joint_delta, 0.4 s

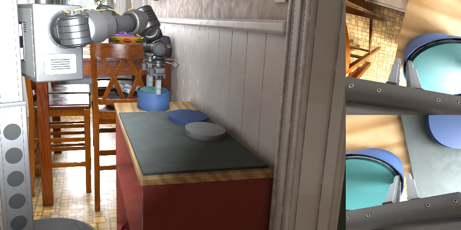R joints 98 -17 -120 48 -70 27 0, 597 36 101, -1 0 -100, -38 -92 1, 13. L joints 99 10 -129 50 -66 30 -69, 679 242 101, 0 0 -100, -37 -93 0, 14. Torso joints 677. Base. Camera -449 -1583 451, 56 80 -23, 82 -57 2

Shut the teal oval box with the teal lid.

R497504505506507492503502 L496500502499504502500502 B500500500
